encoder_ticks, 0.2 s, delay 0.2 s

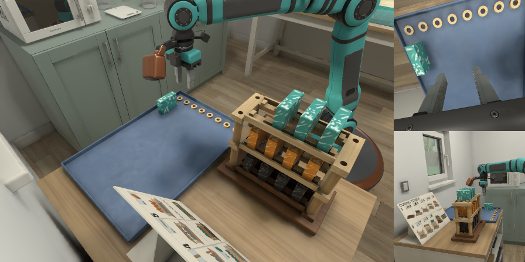R joints 32 15 78 0 87 -35, 695 -393 995, 0 1 -100, -5 100 1, 42. Camera 1153 128 1436, -50 -51 -70, -71 71 -1
2411,2215,2937,2051,3041,1652,42

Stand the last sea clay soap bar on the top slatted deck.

2476,2276,2929,2047,2984,1592,42
